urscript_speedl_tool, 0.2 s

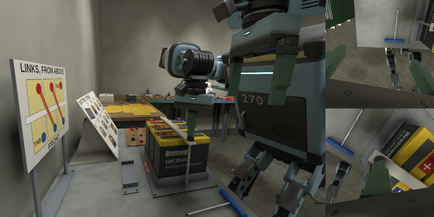R 97 156 455, 0 100 0, -92 0 40, 0. L 171 18 294, 1 100 0, -11 0 99, 110. Base. Camera 352, 1 19 98, 100 -5 0

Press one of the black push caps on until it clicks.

speedl(in_tool([0.001, 0.008, -0.053, 0.00, 0.00, 0.00]), a=5) # right
rq_move(255) # right
speedl(in_tool([0.000, 0.000, 0.000, 0.00, 0.00, 0.00]), a=5) # left
rq_move(1) # left
set_base([0.000, 0.000, 0.00])
